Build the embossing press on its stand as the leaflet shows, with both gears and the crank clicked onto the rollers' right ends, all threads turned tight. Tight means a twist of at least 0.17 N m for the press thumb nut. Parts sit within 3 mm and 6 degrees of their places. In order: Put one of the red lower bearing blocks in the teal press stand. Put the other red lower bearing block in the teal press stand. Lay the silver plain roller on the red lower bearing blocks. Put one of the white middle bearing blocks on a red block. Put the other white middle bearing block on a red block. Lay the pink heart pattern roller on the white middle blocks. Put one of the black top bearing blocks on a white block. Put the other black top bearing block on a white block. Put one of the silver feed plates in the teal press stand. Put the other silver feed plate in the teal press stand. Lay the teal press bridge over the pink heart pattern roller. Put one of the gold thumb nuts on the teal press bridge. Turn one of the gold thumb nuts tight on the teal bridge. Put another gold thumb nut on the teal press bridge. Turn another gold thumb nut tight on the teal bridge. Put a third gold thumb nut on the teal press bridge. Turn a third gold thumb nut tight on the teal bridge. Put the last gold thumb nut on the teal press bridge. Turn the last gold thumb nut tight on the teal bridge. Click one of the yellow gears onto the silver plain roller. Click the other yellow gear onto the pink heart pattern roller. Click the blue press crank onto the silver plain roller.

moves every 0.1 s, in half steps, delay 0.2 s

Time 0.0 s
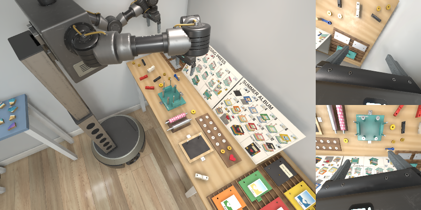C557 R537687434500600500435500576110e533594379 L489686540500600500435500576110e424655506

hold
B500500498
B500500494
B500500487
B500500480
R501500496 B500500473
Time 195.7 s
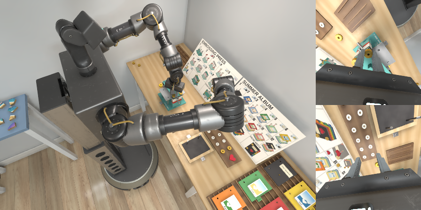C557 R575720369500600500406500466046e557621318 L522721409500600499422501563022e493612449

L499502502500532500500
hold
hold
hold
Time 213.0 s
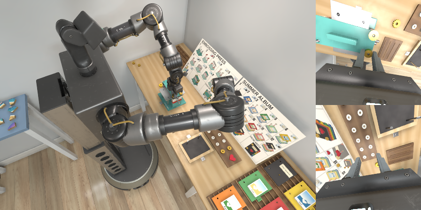C557 R575721369500600500406500466046e557621318 L522721409500600500525500403022e493612450

L497500500500624500500e500506507
L497500500500624500500e499502504
L497500500500624500500e500500500
L497500500500624500500e499500504
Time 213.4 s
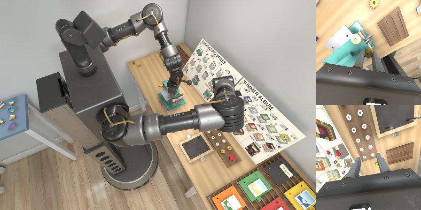C557 R575721369500600500406500466046e557621318 L522721409500600500442500419022e493612450

L497500500498624499500e500504507
L497500500498624499500e499498502
L499500502501622498500e500504503
L499500502501624498500
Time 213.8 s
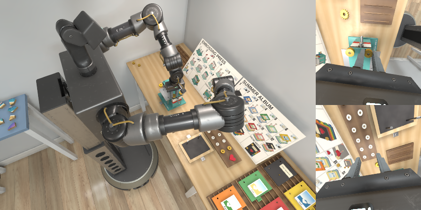C557 R575720369500600500406500466046e557621318 L521721409500600499400500493022e493612450

L499500502500624500500
L500500500500624500500
L500500500500598500500
L500498500500552500500
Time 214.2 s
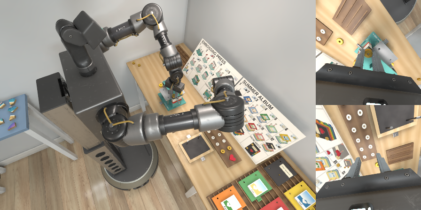C557 R575720369500600500406500466046e557621318 L521721409500600499439500579022e493610448

hold
hold
hold
L500498500500498500510
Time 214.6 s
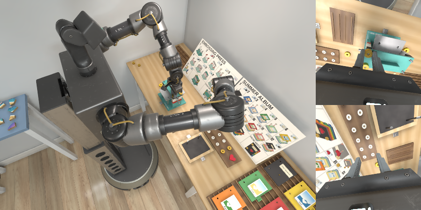C557 R575720369500600500406500466046e557621318 L521721409500600500459500591022e493609446

L500498500500492500509
L500500500500454500500
L500500500500414500500
L500500500500390500500
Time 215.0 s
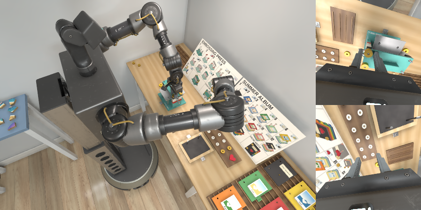C557 R575720369500600500406500466046e557621318 L521721409500600499441500580031e493609447

L499500502500386500500
L497502500500386500500
L500500500500386500500
L500500500500386500500
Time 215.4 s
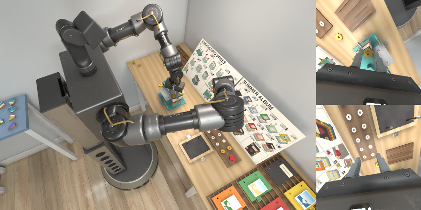C557 R575720369500600500406500466046e557621318 L521721409500600499403500523031e493615452

L500500500500384500500e502522511
L500500500500384500500
L500500500500386500500
L500500500499384502500
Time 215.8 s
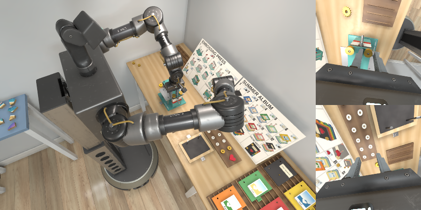C557 R575720369500600500406500466046e557621318 L521721409500600499416500445031e494620455

L499500502499386502500
L499500502500386500500
L500500500502386501500
L500500497502384501500e502508497
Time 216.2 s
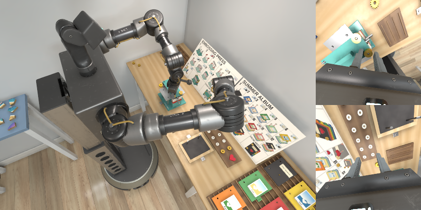C557 R575720369500600500406500466046e557621318 L521721409500600499492499400031e494626458

L498500499500386500500e501496496
L498498499500386500500
L499498502499386502500e499498502
L500500500499386502500
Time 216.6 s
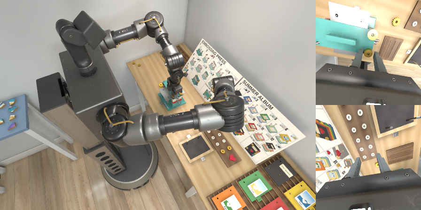C557 R575720369500600500406500466046e557621318 L521721409500600500559499420031e494628458

L502500501500386500500e501496496
L500500500500384500500e501496496
L500500500500386500500e501496496
L498500499499384502500e501498496
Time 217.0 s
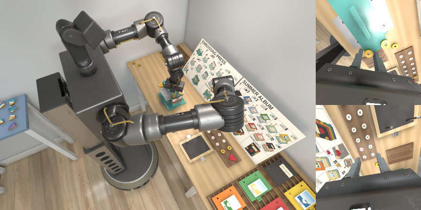C557 R575720369500600500406500466046e557621318 L522721409500600499599499487031e494627458

L500500500499394502483
L499500502500430500500
L499500502500480500500
L498498499500542500500
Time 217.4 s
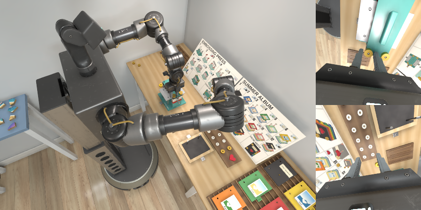C557 R575720369500600500406500466046e557621318 L521721409501600499584500555023e494628459

L498500499500590500500e500474490
L498500499500614500500
L498500499501618498500
L498500499501620498500
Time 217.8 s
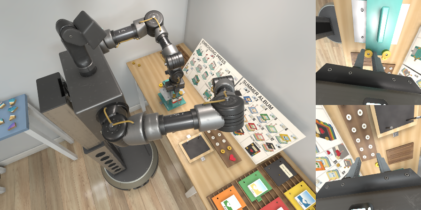C557 R575720369500600500406500466046e557621318 L521721409500600499600500507022e494624457

L498500499500620500500e499470484
L498500499500620500500
L498500499500618500500
L498500499500620500500
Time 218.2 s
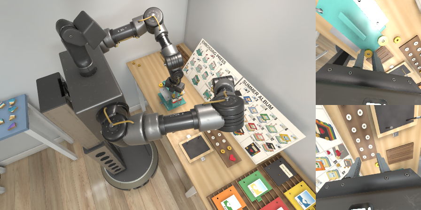C557 R575720369500600500406500466046e557621318 L521721409500600500564500423022e494619454

L498498499500620500500e497470483
L498498499498620499500
L498498499498618499500e499486492
L498498499500620497500
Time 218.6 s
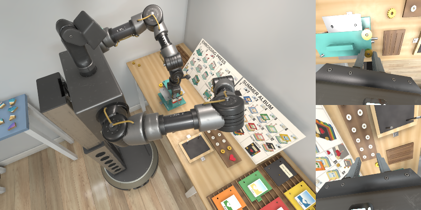C557 R575720369500600500406500466046e557621318 L521721409500600499495499400022e493614451

L498498499501620498500e500500500
L498498499500620500500
L498498499500620500500e499504504
L498500499500620500500
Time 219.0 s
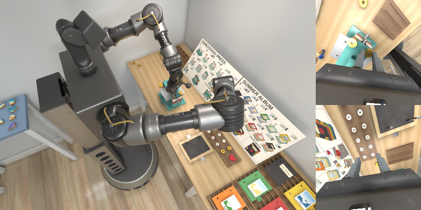C557 R575721369500600500406500466046e557621318 L521721409500600500422500437022e493613450

L498500499500612500500e500504503
L497500500500576500500
L498498499500532500500
L499500502
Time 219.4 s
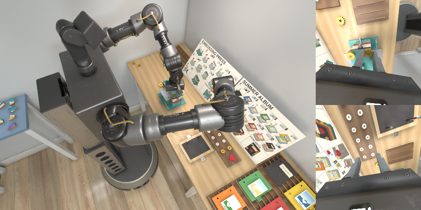C557 R575720369500600500406500466046e557621318 L521721409500600500400500504024e493613450

hold
hold
hold
L499500502500546500500
L499500502500584500500e499502504
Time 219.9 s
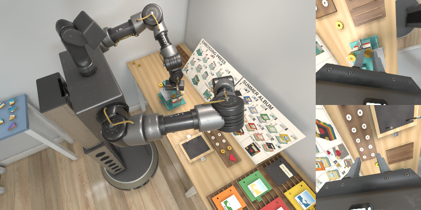C557 R575720369500600500406500466046e557621318 L521721409500600500400500506024e493613450

L498498499500570500500
L498498499500528500500
hold
hold
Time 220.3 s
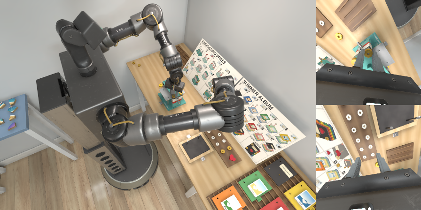C557 R575721369500600500406500466046e557621318 L521721409500600500410500544023e493613450

L498500499500542500500
L498500499500574500500
L500498500500562500500
hold
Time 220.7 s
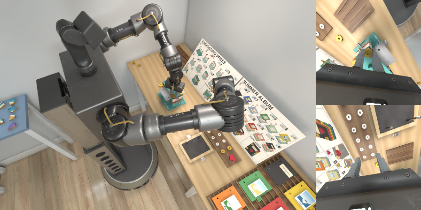C557 R575720369500600500406500466046e557621318 L521721409500600500420500560024e493612449

L500498500500506500500
hold
hold
L500498500500502500510
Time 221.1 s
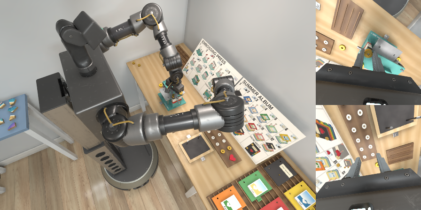C557 R575720369500600500406500466046e557621318 L521721409500600500432500573024e493611448

L500498500500500500508
hold
L499500502
hold
hold
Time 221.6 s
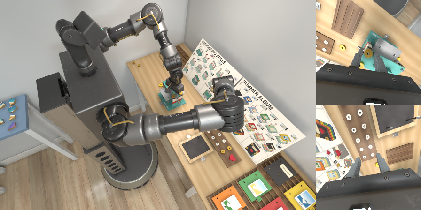C557 R575720369500600500406500466046e557621318 L521721409500600500432500573032e493611448

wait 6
L500502500
hold
hold
hold
